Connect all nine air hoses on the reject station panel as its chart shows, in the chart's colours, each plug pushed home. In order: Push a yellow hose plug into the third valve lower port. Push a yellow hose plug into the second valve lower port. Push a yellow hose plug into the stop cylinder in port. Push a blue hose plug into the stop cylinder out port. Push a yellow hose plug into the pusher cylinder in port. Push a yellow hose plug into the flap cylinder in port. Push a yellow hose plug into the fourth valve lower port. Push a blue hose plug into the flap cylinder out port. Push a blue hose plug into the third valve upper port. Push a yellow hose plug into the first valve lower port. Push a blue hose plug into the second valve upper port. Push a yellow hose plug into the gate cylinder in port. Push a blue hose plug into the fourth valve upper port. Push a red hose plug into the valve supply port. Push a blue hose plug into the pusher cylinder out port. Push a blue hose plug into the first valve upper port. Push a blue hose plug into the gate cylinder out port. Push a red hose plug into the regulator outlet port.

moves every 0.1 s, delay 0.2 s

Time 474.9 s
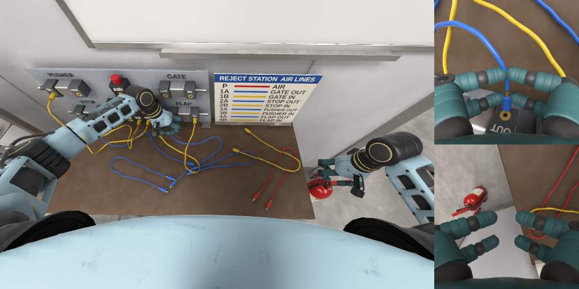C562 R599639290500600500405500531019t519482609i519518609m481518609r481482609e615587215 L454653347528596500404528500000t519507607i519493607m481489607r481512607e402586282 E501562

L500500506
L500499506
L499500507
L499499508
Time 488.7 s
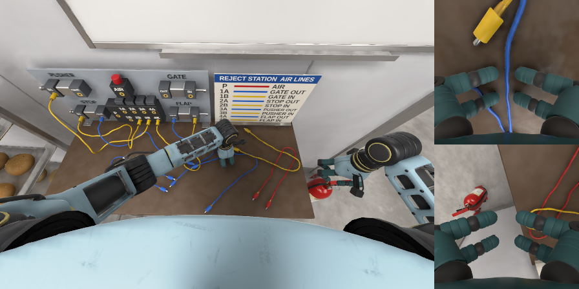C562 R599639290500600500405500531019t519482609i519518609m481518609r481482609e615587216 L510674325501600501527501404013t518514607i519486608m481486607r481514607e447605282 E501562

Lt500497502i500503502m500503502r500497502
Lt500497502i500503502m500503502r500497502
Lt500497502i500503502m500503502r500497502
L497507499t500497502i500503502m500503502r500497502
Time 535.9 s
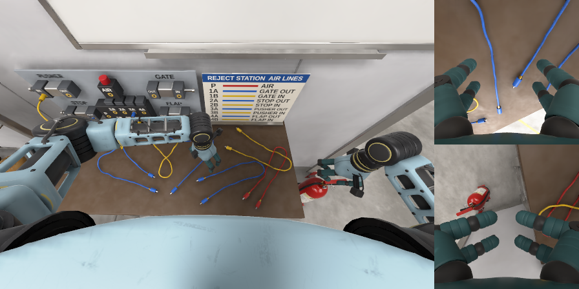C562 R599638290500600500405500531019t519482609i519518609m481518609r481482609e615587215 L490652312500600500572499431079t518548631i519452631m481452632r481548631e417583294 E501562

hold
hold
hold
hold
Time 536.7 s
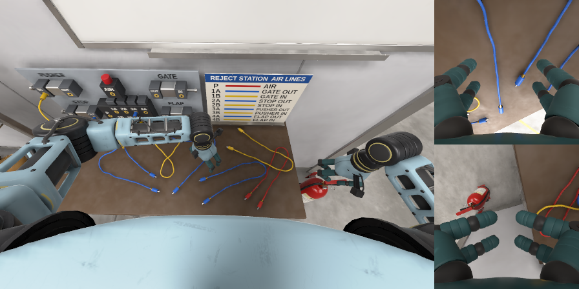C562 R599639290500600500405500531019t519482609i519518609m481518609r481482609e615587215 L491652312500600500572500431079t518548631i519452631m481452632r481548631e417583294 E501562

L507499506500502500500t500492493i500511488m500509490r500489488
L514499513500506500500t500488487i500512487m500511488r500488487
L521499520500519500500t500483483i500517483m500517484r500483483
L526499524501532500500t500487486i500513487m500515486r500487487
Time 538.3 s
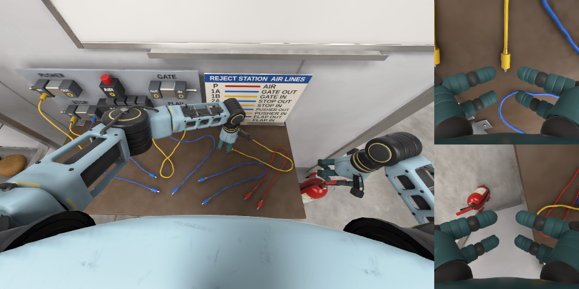C562 R599639289500600500405500531019t519482609i519518609m481518609r481482609e614587214 L514662334500600500458500409022t519519608i519481609m481480609r481519609e450581300 E501562

L499500499
L501501498i500501500m500501500r500499500
L509505495t500498499i500504498m500503499r500496498
L517510491t500500501i500500501m500500501r500500501
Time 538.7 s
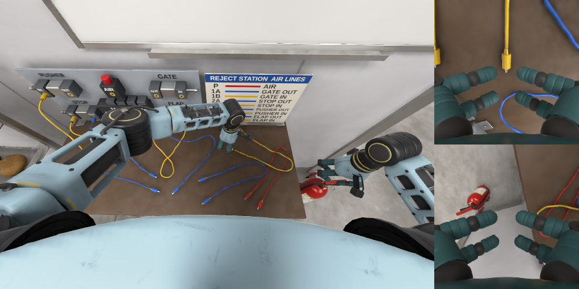C562 R599639289500600500405500531019t519482609i519518609m481518609r481482609e615587214 L514662334500600500458500409020t519518608i519482609m481482608r481518609e451582299 E501562

L521519489r500500501
L521525489
L514528492i500499500
L507526495
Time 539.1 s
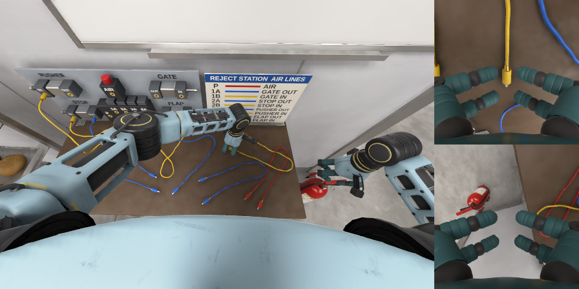C562 R599639289500600500405500531019t519482609i519518609m481518609r481482609e614587214 L522669331500600499458500409020t519518609i519482609m481482609r481518609e459584296 E501562

L501518498
hold
Lt500496501i500504501m500504501r500496501
Lt500496501
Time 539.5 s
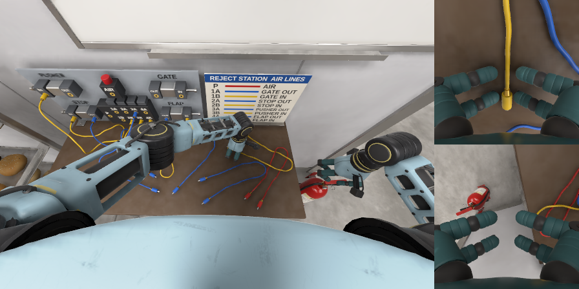C562 R599639290500600500405500531019t519482609i519518609m481518609r481482609e615587215 L523674331500600500458500409019t519517608i519482608m481483608r481517608e465587294 E501562

Lt500496501i500504501m500504501r500496501
Lt500496501i500504501m500504501r500496501
Lt500496501i500504501m500499501r500501501
Lt500496501i500504501r500502501
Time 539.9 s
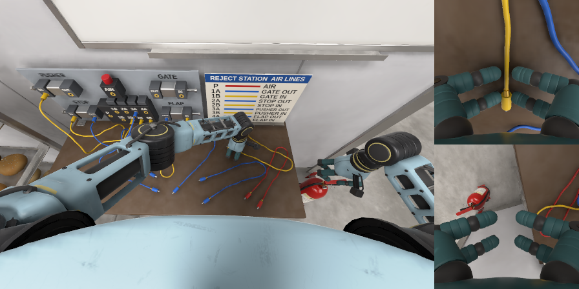C562 R599639290500600500405500531019t519482609i519518609m481518609r481482609e615587215 L523674331500600500458500409007t519511608i519488608m481487608r481513608e464587293 E501562

Lt500496501i500504501
Lt500496501i500504501
Lt500496501i500504501
Lt500499500i500502499m500502500r500498500
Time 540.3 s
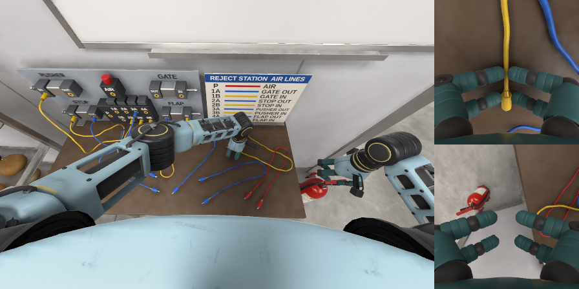C562 R599639290500600500405500531019t519482609i519518609m481518609r481482609e615587215 L523674331501600500458500409001t519508608i519491608m481486608r481514608e464587293 E501562

Lt500494496i500510493m500511494r500489494
Lt500490491i500516486m500517487r500483487
Lt500489491i500517485m500517486r500483486
hold
hold
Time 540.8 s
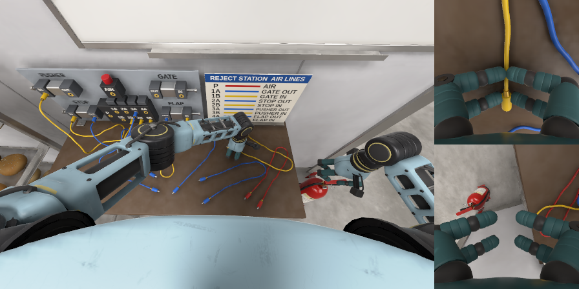C562 R599639290500600500405500531019t519482609i519518609m481518609r481482609e615587215 L523674331501600500458500409000t519506607i519493607m481488607r481512607e464587293 E501562

Li500515487r500484488
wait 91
L498494499
L497482499e488491511
L490466498500502500500r500484487
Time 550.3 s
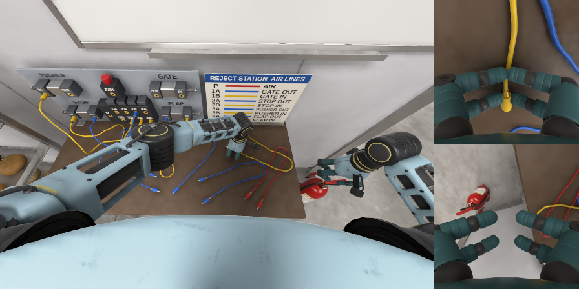C562 R599639290500600500405500531019t519482609i519518609m481518609r481482609e615587215 L523674331500600500458500409000t519506607i519493606m481488606r481511606e464587293 E501562

L480455496500506500500i500515487
L461456492501510500500
L443463489501513500500
L429474486500516500500e421482506
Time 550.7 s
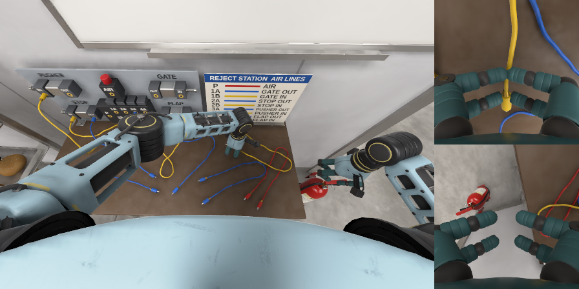C562 R599639289500600500405500531019t519482609i519518609m481518609r481482609e614587214 L517661330501600501453501412000t519506607i519493606m481488607r481511607e450581300 E501562

L423482485500518500500e421482497
L422486484500520499500e424481489
L422488484500521499500e426482480
L422488485500522499500e430479474
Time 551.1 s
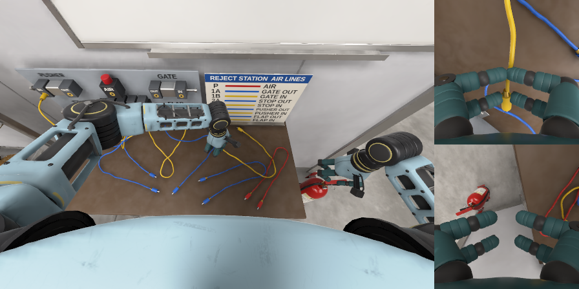C562 R599639289500600500405500531019t519482609i519518609m481518609r481482609e615587214 L493654325502600503436504423000t519506607i519493606m481488607r481511607e423575300 E501562

L422487487500523500500
L422485492500523500500
L422483498500523499500
L423481506500524499500
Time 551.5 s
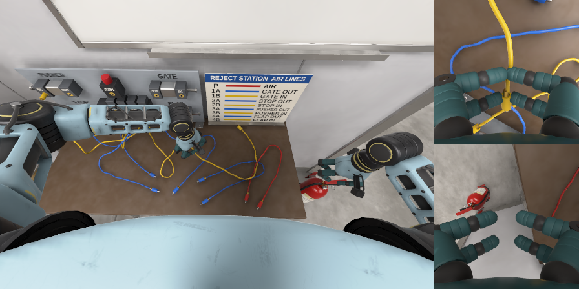C562 R599638290500600500405500531019t519482609i519518609m481518609r481482609e615587214 L467649322504600504418506443000t519506607i519493606m481488607r481511607e399568290 E501562

L425478512500524499500
L427477518500523499500
L428478523500522499500
L427481525500521499500
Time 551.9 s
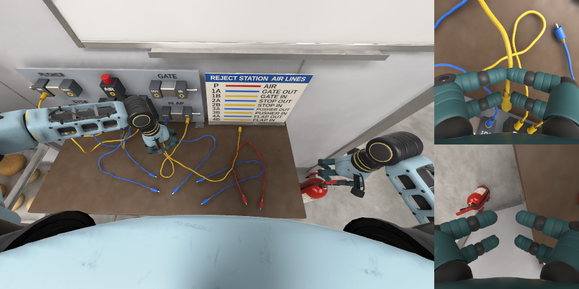C562 R599638290500600500405500531019t519482609i519518609m481518609r481482609e615587215 L445643324507600503407508465000t519506607i519493606m481488607r481511607e385561275 E501562

L427485526500520499500e490489483
L426490526501518499500e495491492
L428497526501516499500
L433513527501513500500
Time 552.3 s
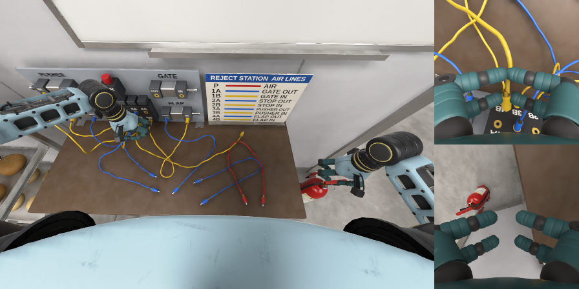C562 R599638290500600500405500531019t519482609i519518609m481518609r481482609e615587215 L417637334510599500401510492000t519506607i519493606m481488607r481511607e381557268 E501562

L443529527500510500500
L461544523500507501500
L478549518
L492545511
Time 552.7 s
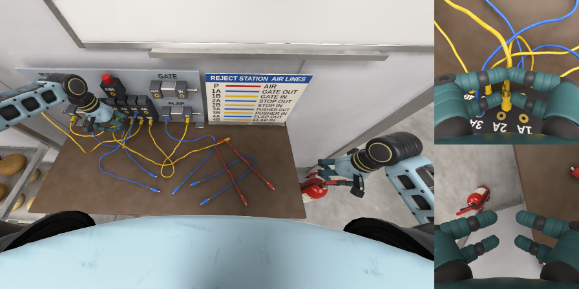C562 R599639290500600500405500531019t519482609i519518609m481518609r481482609e615587215 L398642343512599499401512504000t519506607i519493606m481488607r481511607e385560274 E501562

L498535507
L501520503
Li500515487
L501502499
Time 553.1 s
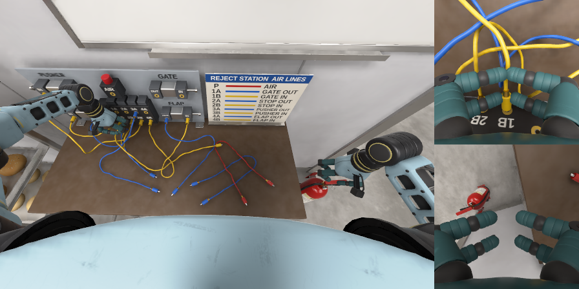C562 R599639289500600500405500531019t519482609i519518609m481518609r481482609e615587214 L394658347511599499401511506000t519506607i519493606m481488607r481511607e390567280 E501562

hold
hold
hold
hold
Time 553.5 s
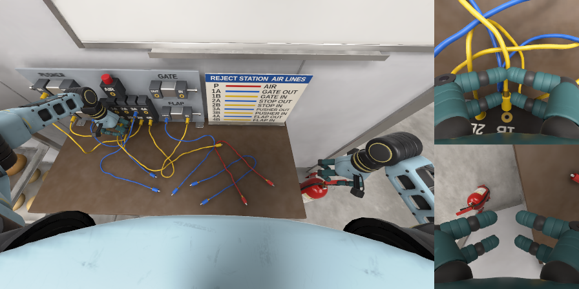C562 R599639290500600500405500531019t519482609i519518609m481518609r481482609e615587214 L394658347510599499401510506000t519506607i519494606m481488607r481511607e391567280 E501562

hold
hold
hold
hold
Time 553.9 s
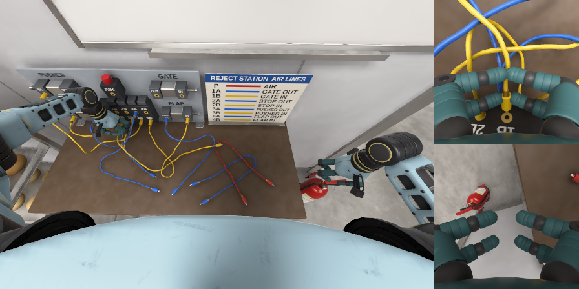C562 R599639290500600500405500531019t519482609i519518609m481518609r481482609e615587214 L394658347510599499401510506000t519506607i519494606m481488607r481511607e390567280 E501562

L501499502502499500500
L501498505504499499500
L500498507
L500499507
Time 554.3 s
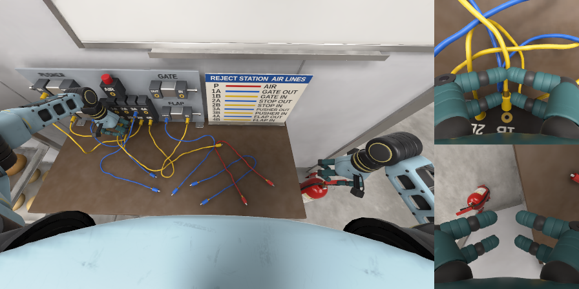C562 R599639290500600500405500531019t519482609i519518609m481518609r481482609e615587214 L394658348510599501401510506000t519506607i519494606m481488607r481511607e390567280 E501562

L500500507501500500500
L501500506
L501500506
L501500507
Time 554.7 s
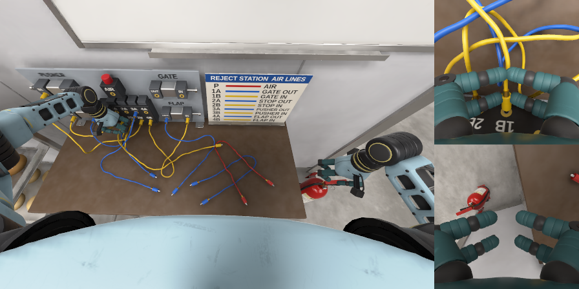C562 R599639290500600500405500531019t519482609i519518609m481518609r481482609e615587215 L394658351511599503401511506000t519506607i519494606m481488607r481511607e392568281 E501562

L501500508
L501501509
L501501510
L501500511
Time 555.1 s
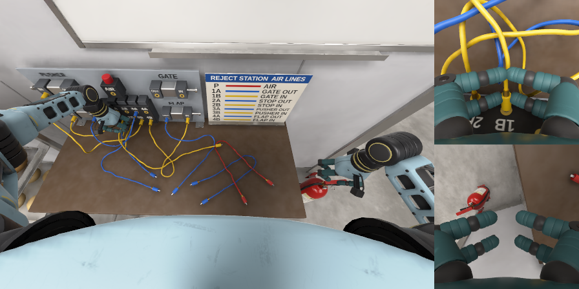C562 R599639290500600500405500531019t519482609i519518609m481518609r481482609e615587216 L394659353511599503401511506000t519506607i519494606m481488607r481511607e394569284 E501562

L501500511
hold
hold
hold
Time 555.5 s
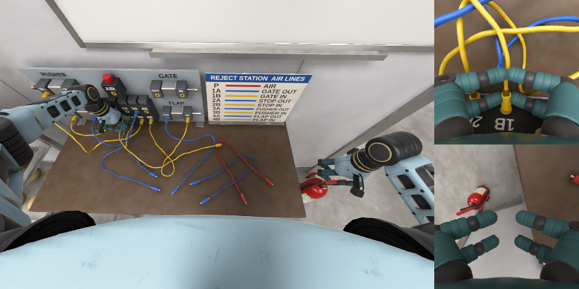C561 R599639290500600501405500531019t519482609i519518609m481518609r481482609e615587216 L394659355511599503401511506000t519506607i519494606m481488607r481511607e395570286 E501562

hold
L500500504
L501500501
L501500499
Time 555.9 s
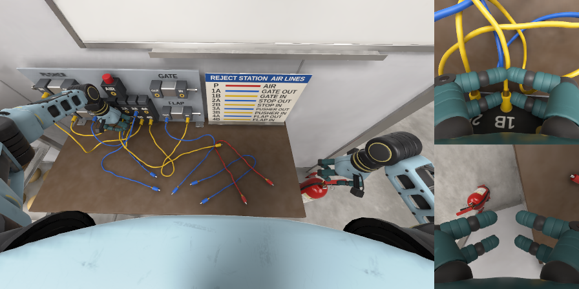C561 R599639290500600501405500531019t519482609i519518609m481518609r481482609e615587216 L394659355511599504401511506000t519506607i519494606m481488607r481511607e395570286 E501562

L501500498
L501500498
hold
Lt500494494i500510492m500512492r500489491
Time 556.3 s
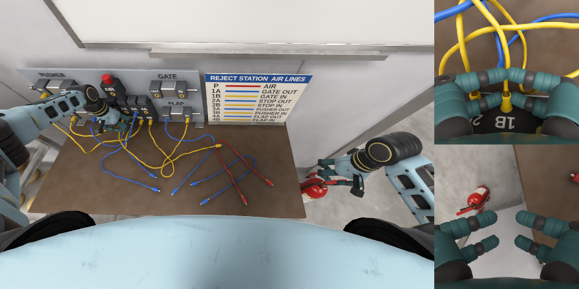C562 R599639290500600500405500531019t519482609i519518609m481518609r481482609e615587215 L394659353511599504401511506000t519506607i519494606m481488607r481511607e393569283 E501562

Lt500504499i500498499m500502499r500498498
Lt500511501i500490502m500495502r500506501
Lt500512502i500488503m500493502r500507502
Lt500510502i500488503m500493503r500506502
Lt500504501i500494502m500496502
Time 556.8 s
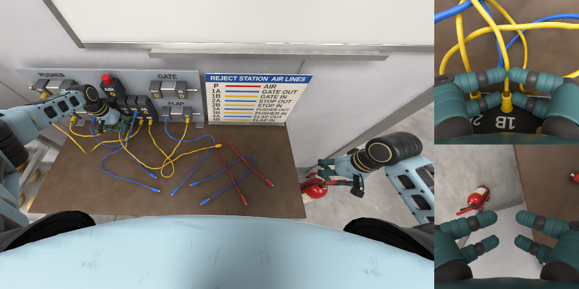C562 R599639290500600500405500531019t519482609i519518609m481518609r481482609e615587215 L394658353511599503401511506007t519513608i519489607m481486607r481514607e393569283 E501562

Lt500500501i500498501m500499501r500501501
Lt500499500i500501500
hold
hold
L499489497
